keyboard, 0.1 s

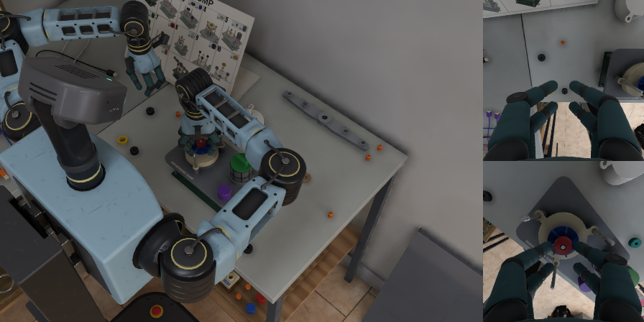R -109 1082 842, 0 100 0, 100 0 5, 30, tips 19 -24 131, 19 23 131, -19 23 131, -19 -23 131. L -257 1028 1010, 0 100 0, 73 0 -68, 16, tips 19 16 131, 19 -16 131, -19 -16 131, -19 16 131. Base. Camera 1230, 0 81 59, 100 0 0

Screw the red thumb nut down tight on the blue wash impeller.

R> r1 x1
